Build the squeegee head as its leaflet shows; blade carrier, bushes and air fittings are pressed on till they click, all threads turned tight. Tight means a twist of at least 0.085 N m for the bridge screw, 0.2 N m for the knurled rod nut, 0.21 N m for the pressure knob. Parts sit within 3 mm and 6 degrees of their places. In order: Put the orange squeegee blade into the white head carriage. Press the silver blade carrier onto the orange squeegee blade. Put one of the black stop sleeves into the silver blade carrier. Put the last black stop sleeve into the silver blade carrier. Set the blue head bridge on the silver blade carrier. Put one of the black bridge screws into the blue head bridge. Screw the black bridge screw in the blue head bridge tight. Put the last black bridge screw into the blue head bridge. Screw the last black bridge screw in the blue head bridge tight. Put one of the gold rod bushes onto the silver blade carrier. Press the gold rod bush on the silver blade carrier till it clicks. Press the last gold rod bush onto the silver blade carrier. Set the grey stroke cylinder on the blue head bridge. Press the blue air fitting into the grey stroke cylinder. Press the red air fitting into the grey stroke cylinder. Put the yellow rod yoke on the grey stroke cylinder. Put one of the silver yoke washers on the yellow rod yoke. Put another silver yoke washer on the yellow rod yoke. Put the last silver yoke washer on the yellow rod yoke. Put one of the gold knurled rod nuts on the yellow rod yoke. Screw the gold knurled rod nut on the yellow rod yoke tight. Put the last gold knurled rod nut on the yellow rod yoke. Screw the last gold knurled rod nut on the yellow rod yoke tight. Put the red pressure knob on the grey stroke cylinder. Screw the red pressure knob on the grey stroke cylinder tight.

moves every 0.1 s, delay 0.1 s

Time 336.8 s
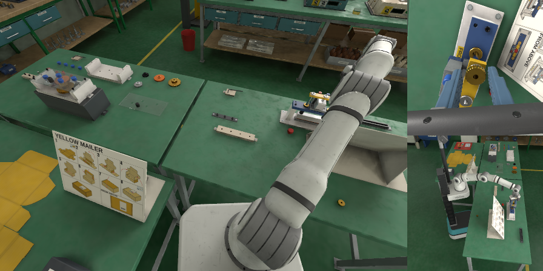C553 R657639413500600501504501400034e598574340 E498553

hold
hold
hold
hold
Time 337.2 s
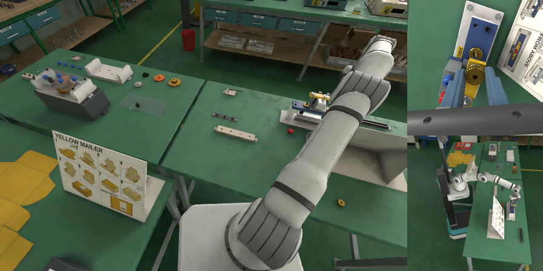C553 R657639413500600501504501400026e598574340 E498553

R500499500500513500500
R500499500500536500500
R500499500500555500500
R500499500500562500500
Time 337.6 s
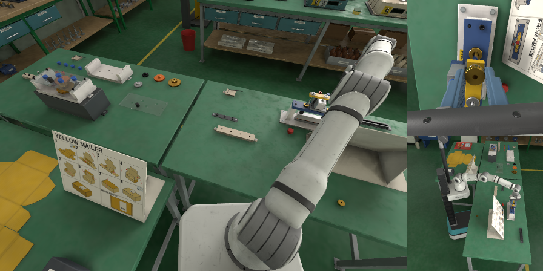C553 R657639413500600501473501404026e598574340 E498553

R500499499500563500500
R500499499501563500500
R500499499501563500500
R500499500501563500500
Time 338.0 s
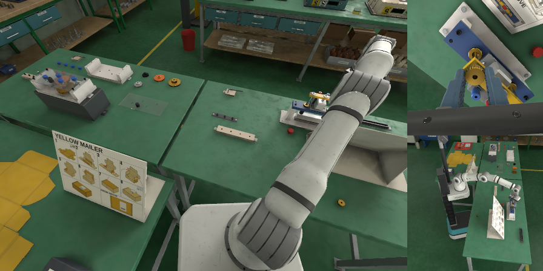C553 R657639413501600501409501459026e598574340 E498553

R500499500501563501500
R500499500501563501500
R500499500501563500500
R499499500500563500500
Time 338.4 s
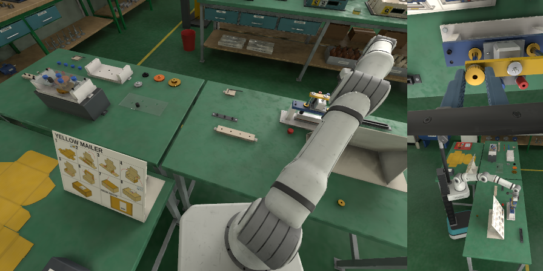C553 R657639413500600501410500543026e598574340 E498553

R499499500500564500500
R499499500501564501500
R499499500501564500500
R499499500501564500500
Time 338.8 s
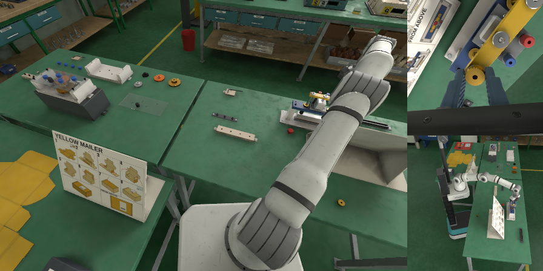C553 R657639413500600501474500597026e598574340 E498553

R499499500501564500500
R500500500501564500500
R500500500501564501500
R500500500501564501500
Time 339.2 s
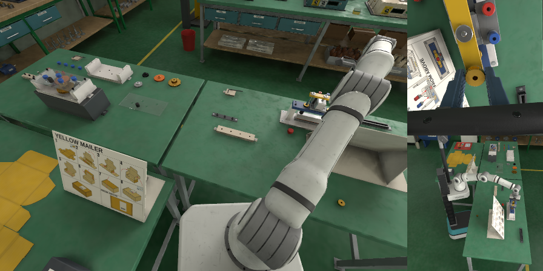C553 R657639413501600501558499582026e598574340 E498553

R500500500501564500500
R500500500500564500500
R499500500500564500500
R499500500500564500500
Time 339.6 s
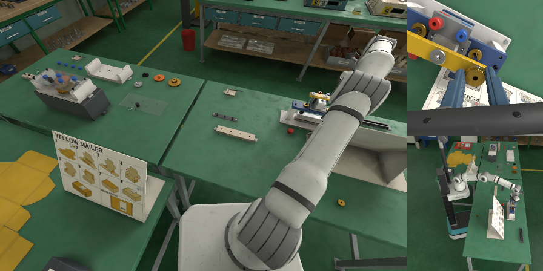C553 R657639413500600501600500508027e598574340 E498553

R499500500500551500500
R499500500500528500500
hold
hold
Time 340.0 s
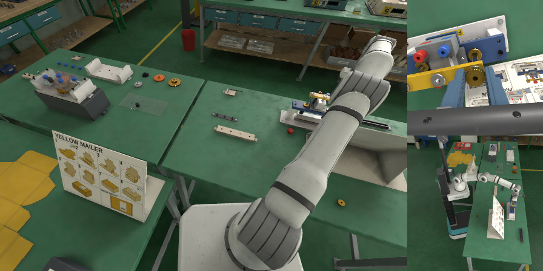C553 R657639413501600500589500454026e598574340 E498553

hold
R499500500500500500520
hold
hold
hold
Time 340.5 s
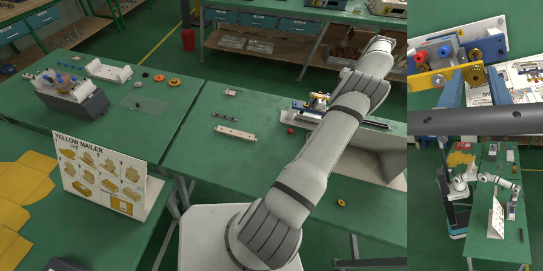C553 R657639413501600500588500453037e598574340 E498553

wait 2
R500499500
R500498500
R500494500
R500488499
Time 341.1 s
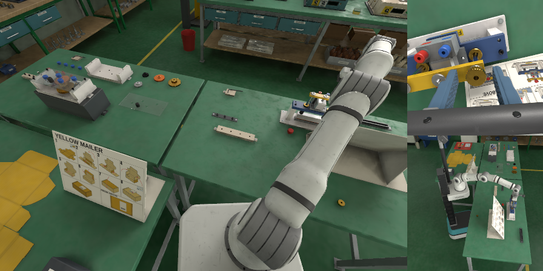C553 R657639413501600500588500453046e598574340 E498553

R500481498
R499474495500498500500
R498470488500494500500
R496466476500488500500
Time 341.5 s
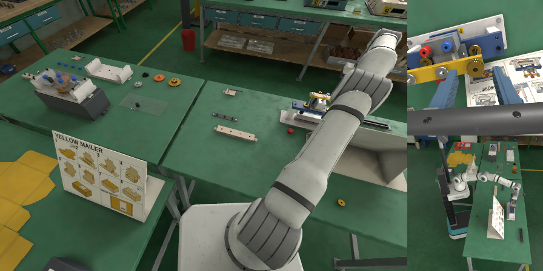C553 R657632412501600501589500454046e598572339 E498553

R495466463500482500500
R493467452500476500500
R491471446500473500500
R491476442499472500500
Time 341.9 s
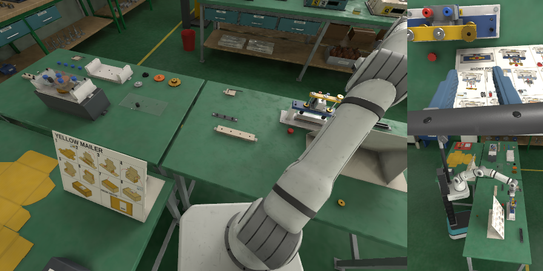C553 R655619399501600501597499476046e593553329 E498553

R491483439499472501500
R491491437499471501500
R491496436499471500500
R490498435499471500500
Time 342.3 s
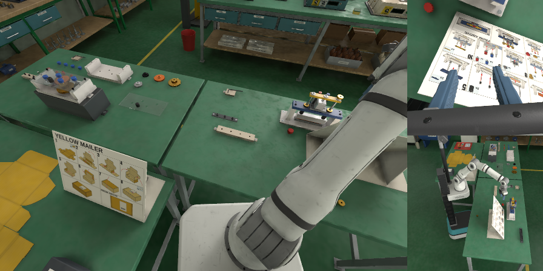C553 R652612375500600501599499515046e585534311 E498553

R490500436499471500500
R491501436499471500500
R492507439499471500500
R492515445499471500500
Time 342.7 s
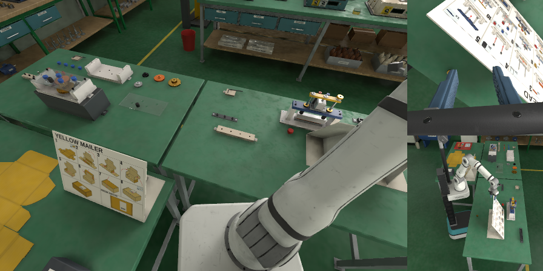C553 R649612349501600501585499553046e577524296 E498553

R494528454499471501500
R495541463499471501500
R496551469499471500500
R496557473499471500500
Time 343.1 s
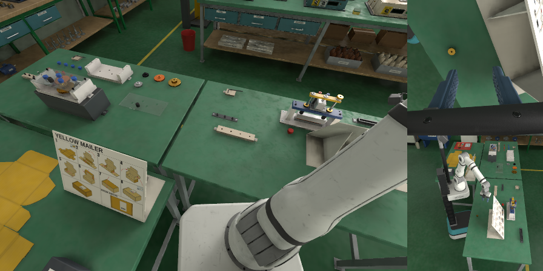C553 R646622330500600501557499582046e575520288 E498553

R497559474500472500500
R497559475500472500500
R497558475500471499500
R496558475499471499500
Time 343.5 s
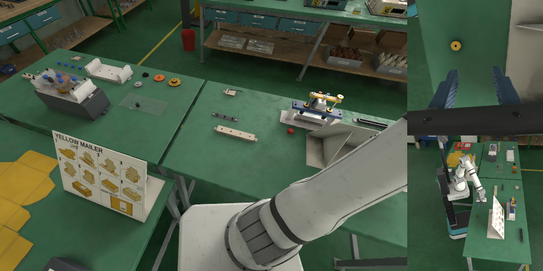C553 R645646319500600501521499598046e583524289 E498553

R496554476499474500500
R497546480500478500500
R498532485500484500500
R499519491500490499500
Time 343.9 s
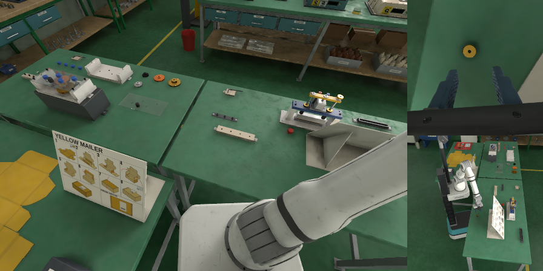C553 R644668309500600501485499599046e595532290 E498553

R500509496
R500503499500498500500
hold
hold
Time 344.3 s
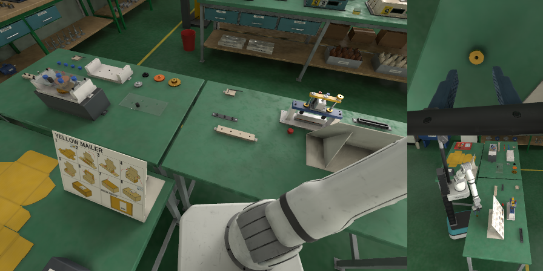C553 R644673307501600501476499597046e599535290 E498553

hold
R499505501
R499511501
R498521501500501500500
R499528501
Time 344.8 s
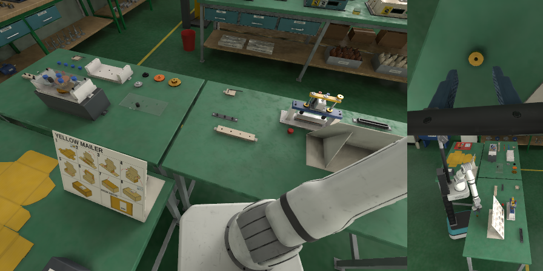C553 R644675307500600501475499597046e600536290 E498553

R498530501
R499527501
R500519500
R500511500
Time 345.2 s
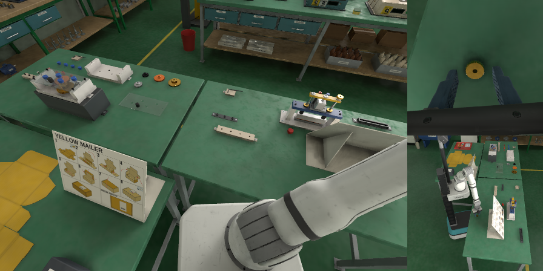C553 R643686307500600501476500597046e607543293 E498553

R500504500
hold
hold
hold
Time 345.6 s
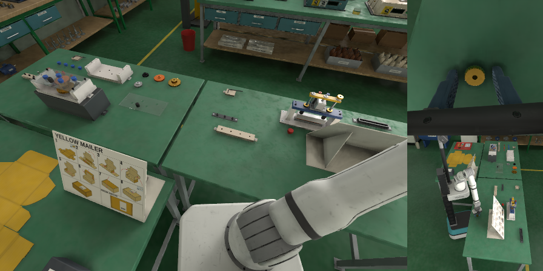C553 R643689308500600501476499597046e609545294 E498553

R500500500499500500460
R500500500499500500460
R500500500500500500460
hold
R500500500500500500464
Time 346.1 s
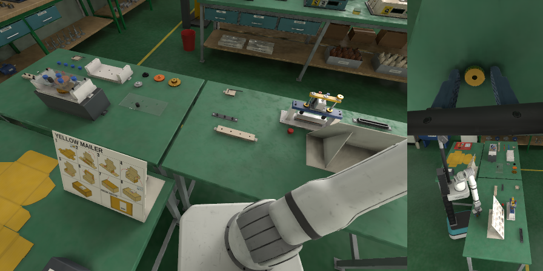C553 R643689307500600500476500597036e609545294 E498553

hold
hold
hold
R500499500
R500498500
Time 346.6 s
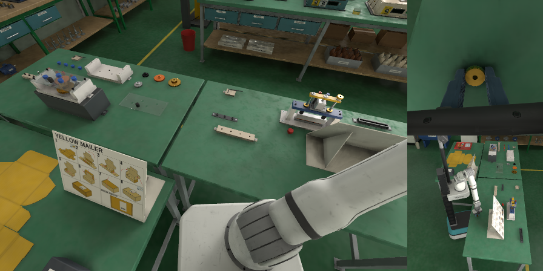C553 R643689308500600500476500597026e609545294 E498553

R500493500
R500487500500499500500
R500477503500495500500
R499467507500489500500
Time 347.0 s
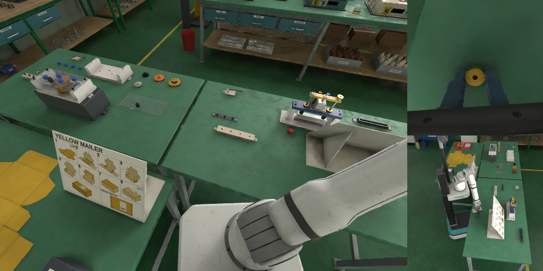C553 R643686308501600500475500597026e607543294 E498553

R499457512500481500500
R498450517500472500500
R498445521500465500500
R498443524500461500500
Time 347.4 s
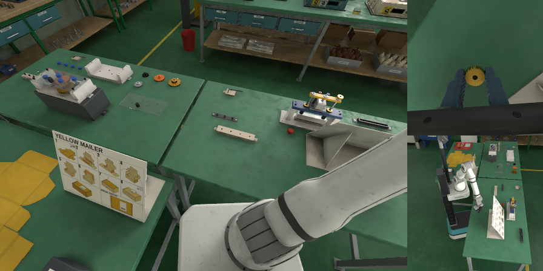C553 R643668313501600500447500585026e596533292 E498553

R498442525499460501500
R498442525499460501500
R498441525500460500500
R497441524500459500500
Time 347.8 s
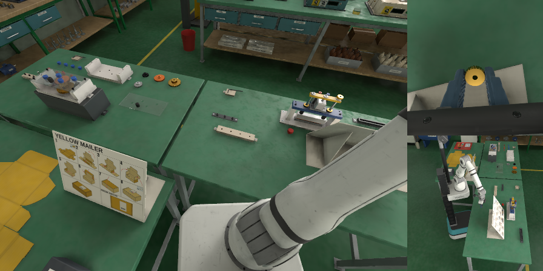C553 R641645323501600500410501544026e582524290 E498553

R497443525500459500500
R498446527500459501500
R498453533500459501500
R496463540500459500500
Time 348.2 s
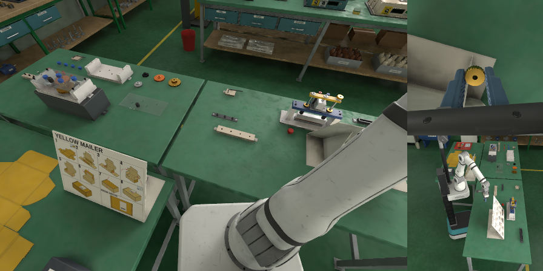C553 R640622333500600500401501488026e571519289 E498553

R495477548500460500500
R495489555500460500500
R496497560500460500500
R495499563500459500500
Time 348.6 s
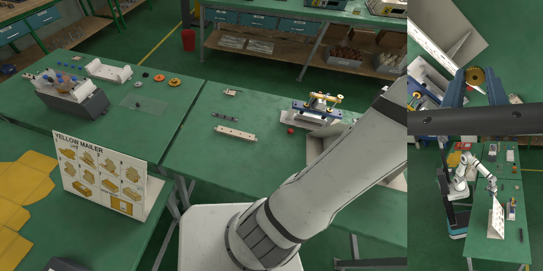C553 R638613353500600500422500437026e571521295 E498553

R494500564500459500500
R495500564500460500500
R495503563501460500500
R495506562501460500500
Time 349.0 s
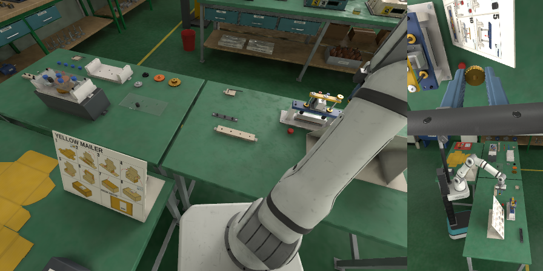C553 R635613379500600500468500405026e576528309 E498553

R495512560501459500500
R495518559500459500500
R496525557500460500500
R496529554500462500500
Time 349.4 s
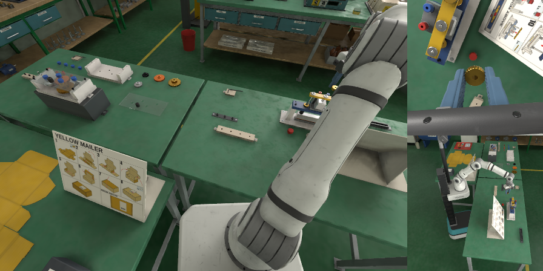C553 R632618403500600500525500403026e580540325 E498553

R497530545501467500500
R498530534501475500500
R499527521501484500500
R500523510501492500500
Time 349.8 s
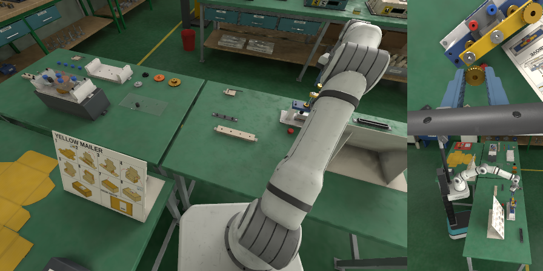C553 R631630420500600500562500422026e583557339 E498553

R500515504
R500508500
R500503500500500500500
hold
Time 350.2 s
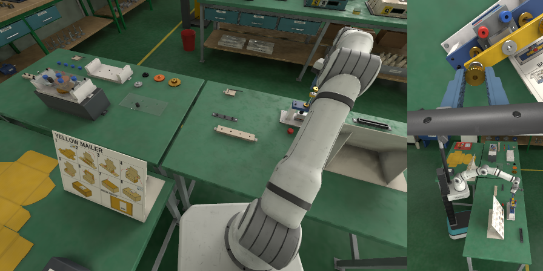C553 R631636421500600501566500425026e584561342 E498553

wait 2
R500500499
R501502499
R501504498
R501505499
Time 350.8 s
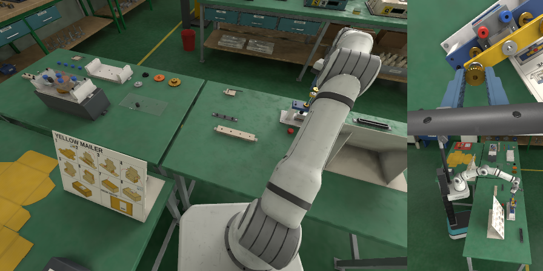C553 R631637421500600500566500425026e584561342 E498553

R500504499
hold
R500501500
hold
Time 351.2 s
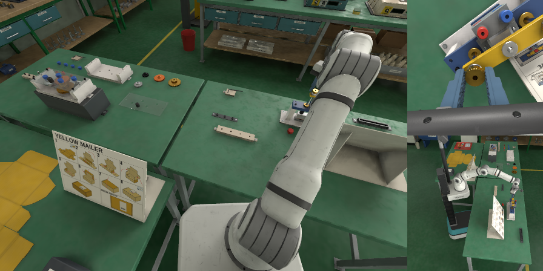C553 R631638421500600500566500425026e584561342 E498553

hold
R500501500500525500500
R500501500500550500500
R500501500500563500500
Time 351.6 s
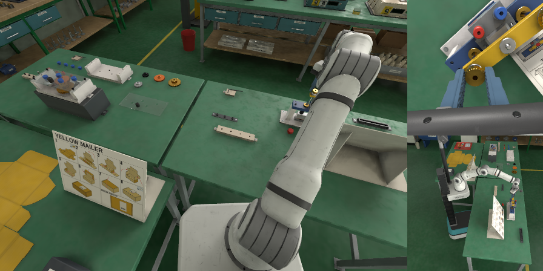C553 R631638421500600500548500413026e584561342 E498553

R500501500500563500500
R500501500501564500500
R500501500501564500500
R500501501501564500500
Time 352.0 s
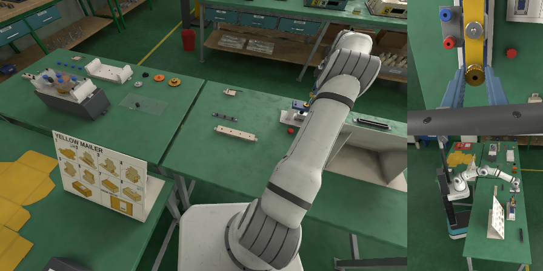C553 R631638421500600501463501407026e584562342 E498553

R500501501500564500500
R500501501500564500500
R500501501501564500500
R500500501501564500500
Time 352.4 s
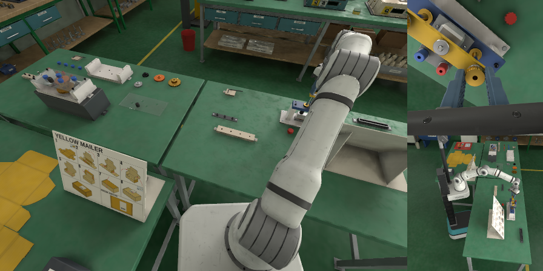C553 R631638421500600500405500470026e584562343 E498553

R500500501501565500500
R500500501500565500500
R500500500500564500500
R500500500500564500500
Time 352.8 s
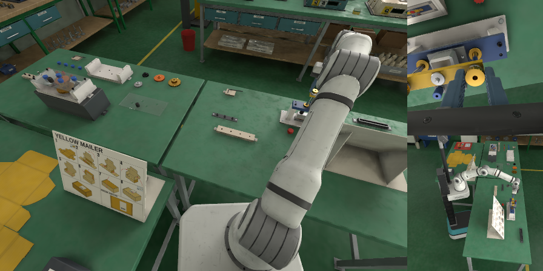C553 R631638421500600500417500555026e584562343 E498553

R501501500501564500500
R501500500500564500500
R501500500500564500500
R500500500500564500500
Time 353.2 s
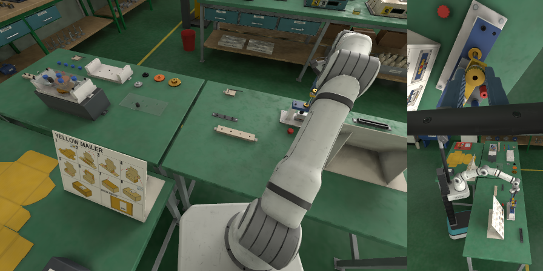C553 R631638421500600500490500599026e585562343 E498553

R500501500500564499500
R500501499500564499500
R500501499501564500500
R500500499501564500500
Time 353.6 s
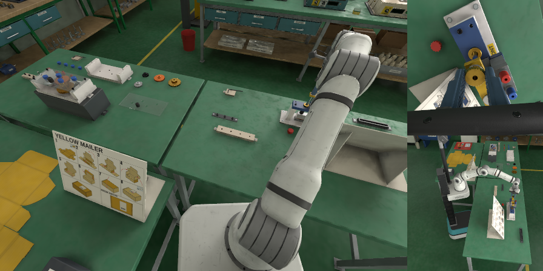C553 R631639421500600500571500571026e584562343 E498553

R500500500500564500500
R500500500500564500500
R500500500500560500500
R500500500500540500500
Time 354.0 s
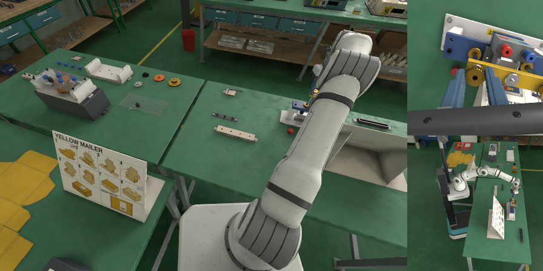C553 R631639421500600500599500490026e584562342 E498553

R500500500500517500500
hold
hold
R500501500500494500510
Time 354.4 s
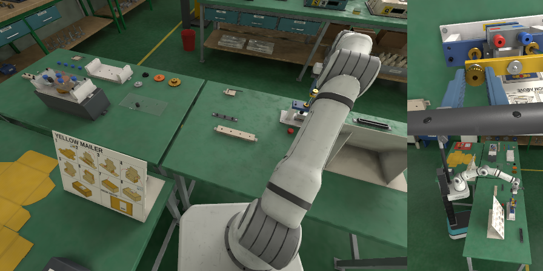C553 R631639421500600500594500466026e584562342 E498553

R500501500500485500508
R501501500500466499500
R501500500500448499500
R500499500500438500500
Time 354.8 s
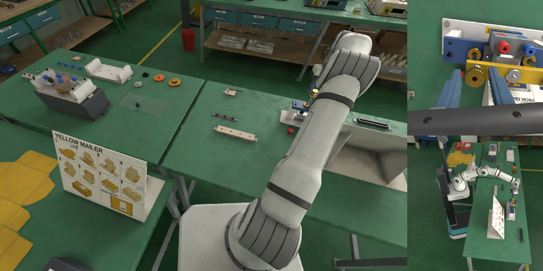C553 R631639421500600500600500497034e584562342 E498553

R500498500500436500500
R500499500500436500500
R500499500500436500500
R500499500499436500500
